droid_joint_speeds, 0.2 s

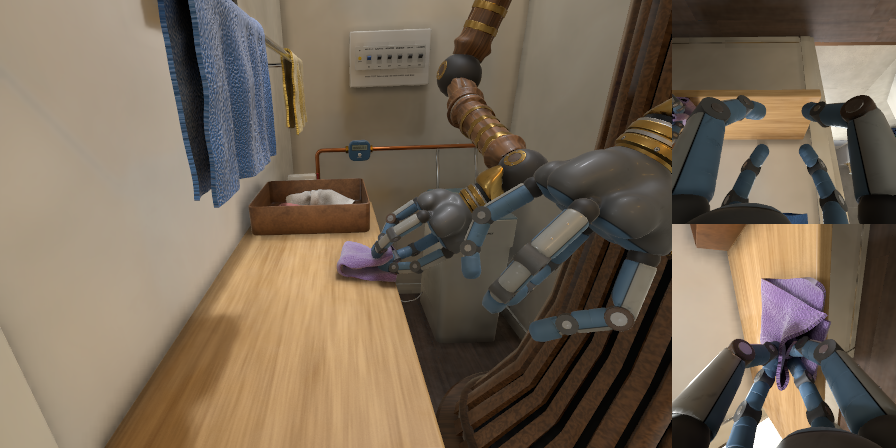R joints 38 26 -134 89 -35 -87 -25, 461 34 900, 81 -9 -57, -32 75 -58, 13, tips 0 -15 180, 18 1 181, 1 18 181, -13 -3 179. L joints -36 -53 17 129 -4 -46 -14, 353 306 984, 58 0 -81, -58 71 -41, 70, tips 0 45 179, 45 0 179, 0 -45 179, -45 0 179. Torso joints 667. Base. Camera 534 632 1202, 3 -93 -36, -100 -2 -3

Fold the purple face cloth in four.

[0.00, 0.02, 0.01, 0.02, 0.01, 0.00, -0.01, 0.92, 0.000, -0.015, -0.002, 0.006, 0.001, 0.001, -0.002, 0.013, -0.003, -0.017, 0.006, 0.004, 0.00, 0.00, 0.00, 0.00, 0.00, 0.00, 0.00, 0.64, 0.000, 0.000, 0.000, 0.000, 0.000, 0.000, 0.000, 0.000, 0.000, 0.000, 0.000, 0.000, 0.000, 0.000, 0.000, 0.00]
